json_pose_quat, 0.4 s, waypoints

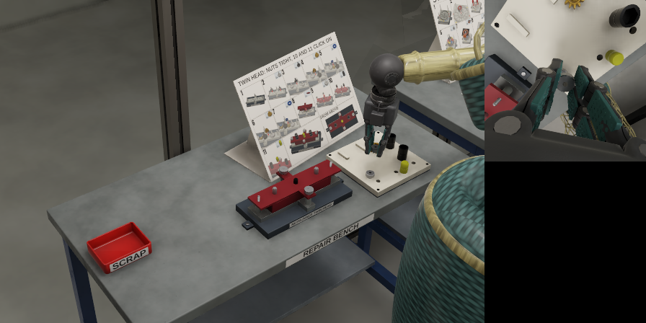R 552 -331 113, 0 0 -100, -92 -40 0, 20. Base. Camera -318 967 1211, 59 -54 -60, -68 -73 0
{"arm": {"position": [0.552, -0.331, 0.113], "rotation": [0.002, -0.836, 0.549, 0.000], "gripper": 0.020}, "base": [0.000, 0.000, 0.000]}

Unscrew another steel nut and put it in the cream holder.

{"arm": {"position": [0.541, -0.351, 0.061], "rotation": [-0.003, -0.668, 0.744, -0.002], "gripper": 0.000}}
